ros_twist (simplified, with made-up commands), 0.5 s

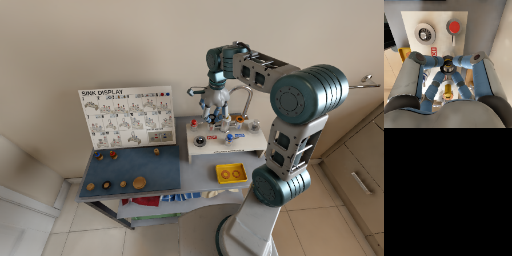R 511 23 206, 0 0 -100, 71 -71 0, 32, tips 0 -25 156, 27 0 157, 0 25 157, -24 0 157. Base. Head -5 50. Camera 17 156 726, 64 -6 -77, -9 -100 0

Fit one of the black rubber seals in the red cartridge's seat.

twist: {linear: {x: -0.001, y: 0.001, z: -0.037}, angular: {x: 0.00, y: 0.00, z: 0.00}}
gripper: {position: 0.017}
thumb: {thumb_x: 0.000, thumb_y: 0.000, thumb_z: 0.000}
index: {index_x: -0.002, index_y: 0.000, index_z: -0.002}
middle: {middle_x: 0.000, middle_y: 0.000, middle_z: 0.000}
ring: {ring_x: 0.002, ring_y: 0.000, ring_z: 0.000}
cmd_vel: {linear: {x: 0.000, y: 0.000}, angular: {z: 0.000}}
head: {pan: 0.00, tilt: 0.00}
